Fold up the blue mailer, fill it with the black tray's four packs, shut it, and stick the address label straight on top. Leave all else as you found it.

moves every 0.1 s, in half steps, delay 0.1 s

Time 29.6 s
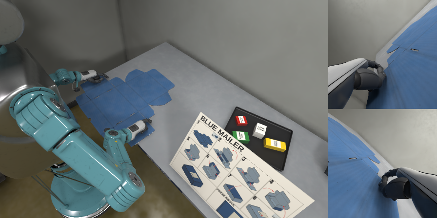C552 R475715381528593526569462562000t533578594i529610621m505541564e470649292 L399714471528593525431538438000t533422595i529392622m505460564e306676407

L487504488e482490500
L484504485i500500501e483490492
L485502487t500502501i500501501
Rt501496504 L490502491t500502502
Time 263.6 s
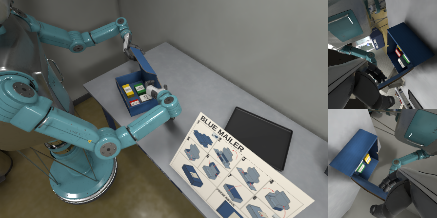C552 R494668419528535590405500530047t515516624i521578626m504578625e446659333 L467667476584534459544500590047t515484624i521422625m505421625e375657490

R488500493500538500500 L489500496500462500500e437538486
R487500495502538501500 L489500496498464499500e439534485
R486500499503540499500 L490500494498464499500
R485500501501540498500 L490500492500462500500m499502500
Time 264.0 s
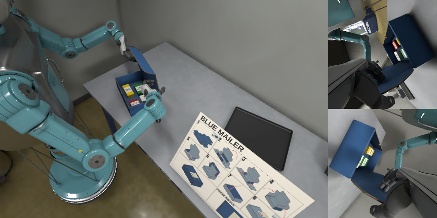C552 R492668417552535578417500556049t515515624i521578626m504579625e435666325 L465667476592535483518500598048t515485624i521422625m505420625e363665487

R484500502500540500500 L491500490500462500500
R484500502500540500500 L492500488501464498500
R483500504500540500500 L492500486501464498500
R483500506500538500500e435532535 L495500485498462499500t500499501m500503500
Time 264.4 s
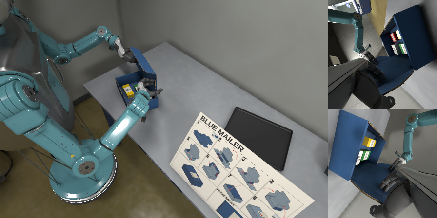C552 R490668417572535560436500577049t515515624i521578626m504579625e425672323 L463667475593535508491500600049t515485624i521422625m504420625e353671481

R477502510500530500500t500502501m500499501 L495500485498462499500
R466504515500522500500e446520528 L493500484500464500500
R456504519501512498500e461510511 L492502476500472500500t500497500
R455504523m500500499e473506502 L490502464501482498500e487516450
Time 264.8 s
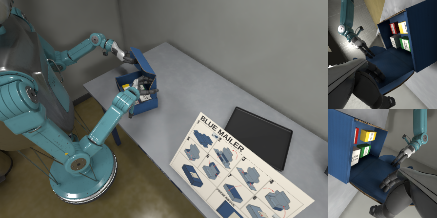C552 R486668418584534542455500589049t515514625i521578626m504578626e413677329 L462667473588535533465500594049t515486625i521422625m504423625e348676471

R470504516e485504501 L490502455501490498500e483508472
Re496502500 L488504453t500497499m500499500e482504485
R497502501t500503499m500501500 L493502469e490502494
L496502488
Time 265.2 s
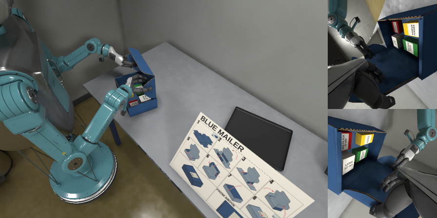C552 R479668421585533541457500590049t515514625i521578626m504578625e409678329 L459668465585534541457500590047t515485625i521422625m504423625e345678464

Rt501503499 Lm500499500
Rt501502500i500496500m500498501 Lt500499500i500503500m500503500
Rt501501500i500494500m500495500 Lt500500501i500505500m500505500
Ri500494500m500495500 Lm500505500
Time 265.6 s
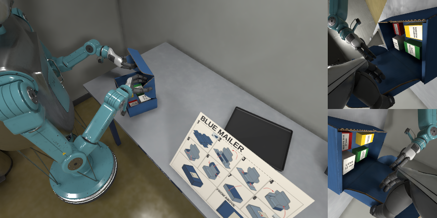C552 R479668421585533541457500590048t515515624i521578626m504578625e410678329 L459668464585534540457500590046t515484624i521422625m504423625e344678463

Rt500501500i500494500m500495500 Li500505500m500505500
Ri500494500m500495500 Lt500499500i500505500m500505500
Ri500493500m500495500 Lm500505500
Rt501501500i500493500m500495500 Li500505500m500505500
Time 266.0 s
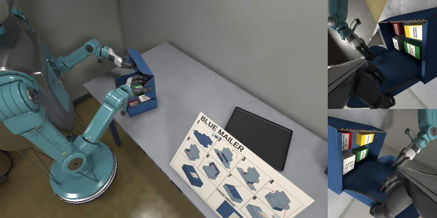C552 R479668421585533541457500590041t514514624i521570626m504572625e410678329 L459668464585534540457500590041t515486625i521429625m504429625e344678463

Ri500493500m500495500 Li500505500m500505500
Ri500493500m500495500 Lm500505500
Ri500493500m500495500 Li500505500m500505500
Ri500493500m500495500 Li500505500m500505500
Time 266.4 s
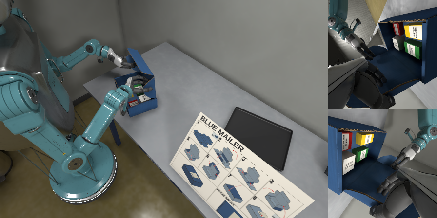C552 R479668421585533541457500590034t515514625i521561626m504565625e410678329 L459668464585534540457500590035t515485625i521435625m504436625e344678463

Ri500493499m500495500 Li500505500m500505500
Ri500493499m500495500 Li500505500m500506500
Rm500495500 Li500505500m500506500
Rm500495500 Li500505500m500506500
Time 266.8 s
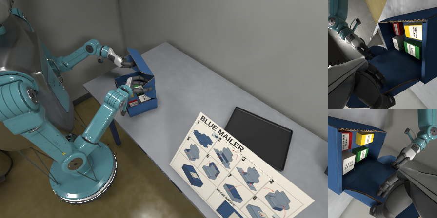C552 R479668421585533541457500590027t515514625i521553625m504559625e410678329 L459668464585534540457500590029t515486625i521440625m504442626e344678463

Rm500495500 Li500505500m500506500
Rm500494500 Li500505500
Rt501508499i500499499m500500499 Lt500493499i500501499m500501499
Rt501514498i500495498m500499498 Lt500487498i500503498m500501498
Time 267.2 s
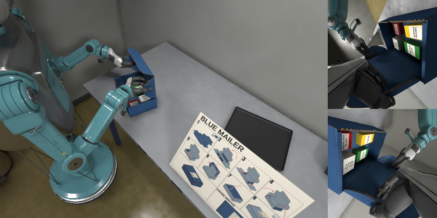C552 R479668421585533541457500590023t515514625i521550625m504553626e410678329 L459668464585534540457500590023t515486625i521446626m504449626e344678463

Rt501520497i499491497m500498498 Lt501481497i500506497m500503498
Rt501522496i499491496m500496498 Lt501479496i500509496m500504498
L501500498
Rt501516496i499494497m500495499 Lt501485496i499507498m500505498
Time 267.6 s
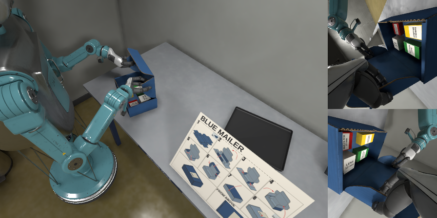C552 R480668421585533541457500590005t515526623i520542622m504550623e410678329 L459668464585534541457500590006t516473623i521453623m504452624e344678464

Rt501514497 Lt501488497m500505499
Rt501514497i500492497m500496500 Lt501488497i499507499m501505500
Rt501515496m500496499 Lt501486497i499508498
Rt501516496i501491496 L501500498t501485496i500509497
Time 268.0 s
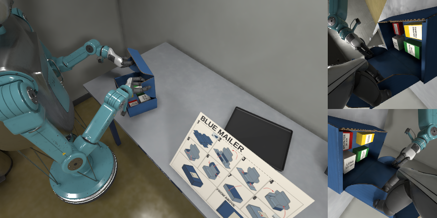C552 R480668420585533541457500590000t515529623i518543623m504546623e410678329 L459668464585534541457500590000t516470623i520456623m504456623e344678463

Rm501497500 Lt501483495i500510495m500503498
hold
Rt501517495 Li499508496
Rm500499499
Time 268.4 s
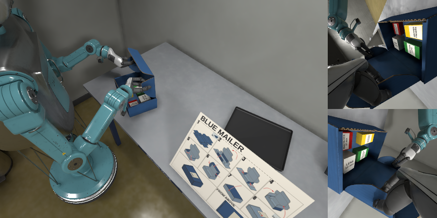C552 R480668420585533541457500590000t515528624i520542622m505543623e409678329 L459668464585534541457500590000t515470624i520457623m505457623e344678463

R490506498501500498500i499493496 L493506495501500496500
R478516491505500491500 L481518488504500491500
R469526486507500488500 L470526484507502488500
R465530484505500487500 L468532483507502488500
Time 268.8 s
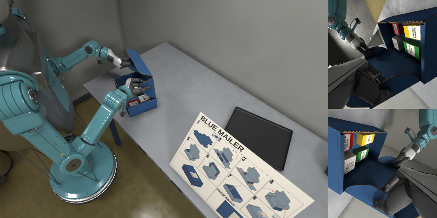C552 R478669420586530541457500590000t515528624i520541622m505542622e407678327 L457669463586530541457500590000t516470624i523457623m505457623e341678463

R469534486505500487500 L469536486507500488500
R468536488505500487500 L471538487504500489500t503482495m500502500
R471538487505500487500t504518495 L475540486504502489500
R474540490507498488500 L477542487506502490500
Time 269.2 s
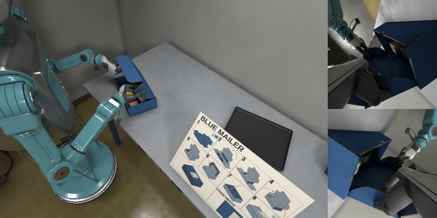C552 R471674416589519542458500591000t513528624i519541622m505542622e398677319 L450674460588519543457500590000t514470624i523457623m505457623e329677462

R481534493505498491500 L482534491505500491500
R491520496 L491520495
Lt505482494i496509495
hold
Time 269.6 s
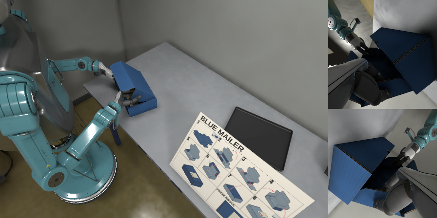C552 R468679414590511542457500590000t514528624i519541622m505542622e397675312 L447679459589512543457500590000t514470624i523457623m505457624e323675465

hold
hold
Le504492529
Le506486545
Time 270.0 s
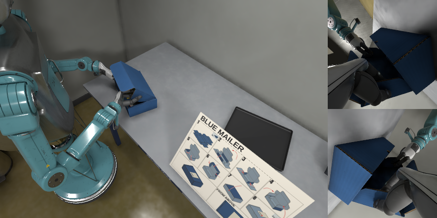C552 R468680414590511542457500590000t514528624i519541622m505542622e397675312 L447679459590512543457500590000t515470624i522456623m505457624e323675465

Le506486545
Rt505518495i500494497 Lt506483495i497511495m500503498e507488537
Le508488535
Le508488533
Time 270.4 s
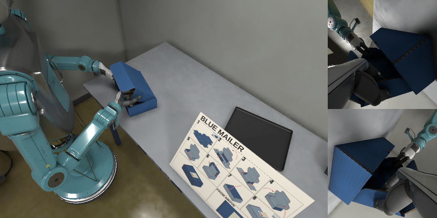C552 R468680414590511542457500590000t514528624i520541622m505542622e397675312 L447679459589512543457500590000t515469624i522456623m505457624e324672474

Le509488531
Le509488531
Le509486531
Le511484532
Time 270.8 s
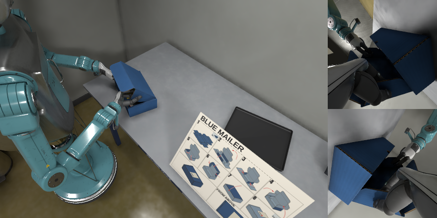C552 R468680414590511542457500590000t514528624i520541622m505542622e397675312 L447679459589512543457500590000t515470624i521457623m505457624e325670480

Le513484533
Le514482536
Le517478539
Rt506519494 Lt507482495m500502499e522474543
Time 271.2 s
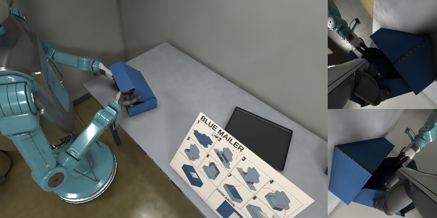C552 R468680414590511542457500590000t514528624i520541622m505542622e397675312 L447679459589512543457500590000t515470624i521457623m505457624e327666487

Le527470547
Le532466549
Le538460551
Le541460548
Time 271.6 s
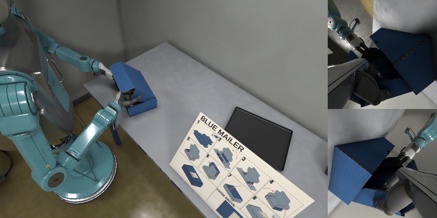C552 R468680414590511542457500590000t515528624i520541622m505542622e397675312 L447679458589512543457500590000t516470624i521457623m504457624e332660496

hold
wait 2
Lt505486496i498508496m500501499
Lt502495499i499503499
Lt500501500i501500500m500499500
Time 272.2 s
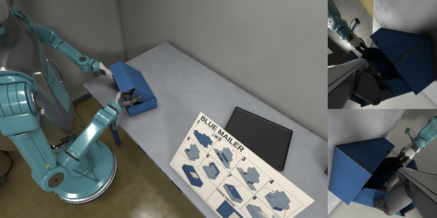C552 R468680414590511542457500590000t515529624i520541622m505542622e397675312 L447679459589512543457500590000t516470624i521457623m504457624e337655502

Lt500501500i501499500m500499500
Lt500501500i501498501m500498501
Lt501501499i500497501m500497500
Lt501503499i501492501m500492500
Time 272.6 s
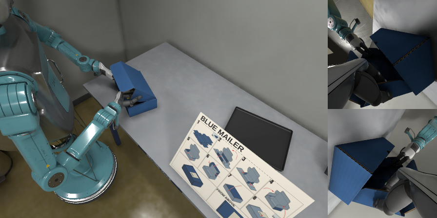C552 R468680414590511542457500590000t515529624i520541622m505542622e397675312 L447680458590512543457500590002t515474625i522456623m504456624e337655502

Lt501508499i501482501m500483501
Lt501510500i501480502m500479502
Lt500509500i500483501m500483501
Lt499502500i499491500
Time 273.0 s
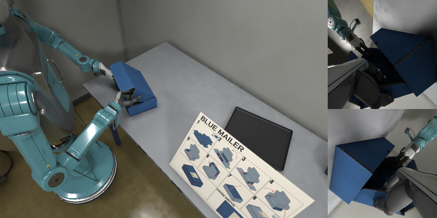C552 R468680414590511543457500590000t515529624i520541622m505543622e397675312 L447680458590512543457500590026t516481624i523440625m504440625e338655502

Lt499496500
Lt500494501i499498500
Lt500494500
Lt500495500
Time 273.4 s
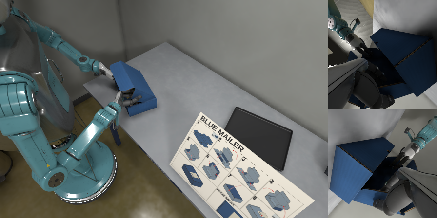C552 R468680414590511543457500590000t515529624i520541622m505543622e397675312 L447680458590512543457500590035t515482624i522432625m504431625e338655502

Lt500495500
Lt500495500
Rt506518495i500495498m500499500 L499500502t500495500
L499500504t500494500
L499500504
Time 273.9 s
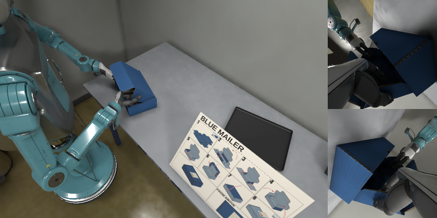C552 R468680414590511543457500590000t515529624i520541622m505543623e397675312 L447680459590512543457500590032t515478625i521431625m504431625e337655502

L493500502e496492505
L463502490e475490503
L431504479t499497499e452490501
L413504481e437484503
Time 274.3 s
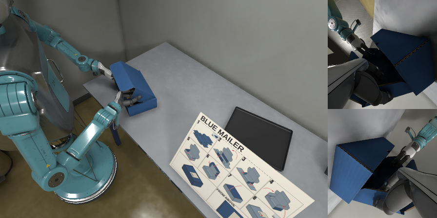C552 R468679414590511543457500590000t516530624i523542623m505543623e397675312 L444680458590512543457500590028t515475625i521431625m504431625e335654503

L416496495t500499499e437470512
L437476529497500507500t500502500
Rt506517495m500497498 L465456562492502516500t500503500
L494452571489500523500
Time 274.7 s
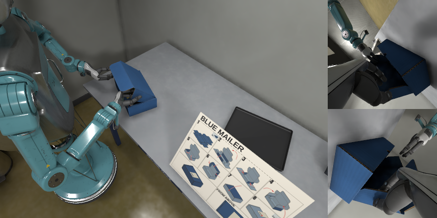C552 R468679414590511543457500590000t516530624i523542623m505544623e397675312 L427678458589515542457500590027t515473624i521431625m504431625e323647506

L515462562487500529500t500504500i500497500m500497500
L525472553483496532500t500509500i500492500m500492500
L530478550479490531500t500514500i500487500m500487500
L536484546477484525500t500517500i500484500m500484500
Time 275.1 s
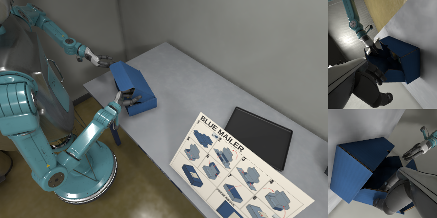C552 R468679414590511543457500590000t516530624i523542623m504543623e397675312 L428671471584536540457500590035t515478624i521428626m504428625e323628516

L539488543476480523500t500518500i500482500m500482500
L541486531476478523500t500515500i500486500m500486500
L542480514476476523500m500491500
Rt507517495i496493497m500498499 L542472493476476523500
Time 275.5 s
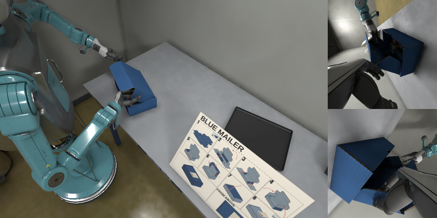C552 R468679414590511543457500590000t516530624i523542623m504543623e397675312 L435668480570557543445506583076t515499624i521407626m504408625e330624519

L542466475476476523500
L543464467476476523500i500499500
L544464465476478523500
L540466464479478522500e593502487
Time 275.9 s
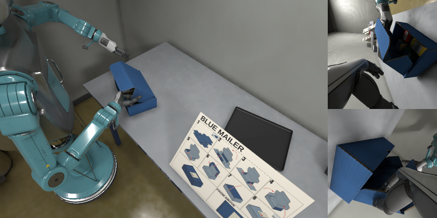C552 R468679414590511543457500590000t516529624i523541622m504543623e397675312 L443662476552575542430509571084t515503624i521404626m504404625e346627519

L533472459479476522500e591498482
L525480452479476522500
L518486447477478521500
L514492443477478521500
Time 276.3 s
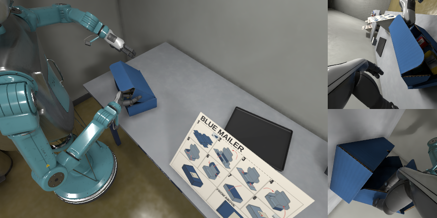C552 R468679414590511543457500590000t516529624i523541622m504543623e397675312 L450657467532588536418507556084t515503624i521404626m504404625e365627515

L512496442477476521500
L511498440477476521500
L511498440478476524500
Ri496493496m501497498 L510498442478478524500
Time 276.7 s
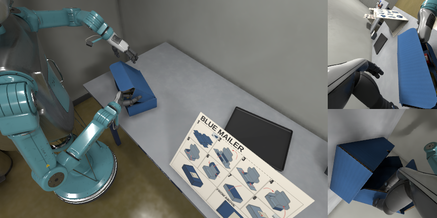C552 R468679414590511543457500590000t516529624i523541622m504543623e397675312 L452656455512596524409501541084t515503624i521404626m504404625e380629508

L510498442477478521500
L508500441477476521500
L508500441477476521500
L510500442477478521500
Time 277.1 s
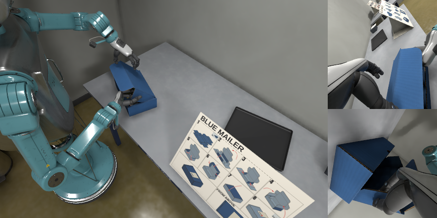C552 R468680414590511543457500590000t516529624i522541622m505543623e397675312 L453656441493599508404491525084t515503624i521404626m504404625e391630498

L508500447479480520500
L504500467487486512500
L501502487
hold
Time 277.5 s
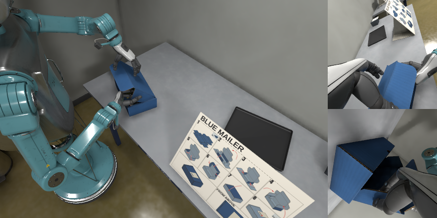C552 R468680414590512543457500590000t516529624i522541622m505543623e397675312 L454655430479598492403480513084t515503624i521404626m504404625e398632490

L500500500
hold
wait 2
Re511498494
Re523494485
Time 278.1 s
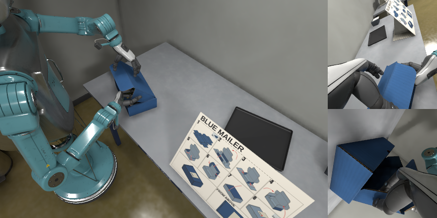C552 R468680414590512543457500590000t516529624i522541622m505543623e397675312 L454656430480598492403481513084t515503624i521404626m504404625e398632490

Re531490480
Rt508518494i498494497m500496498e533488481
Re533488483
Re532488484
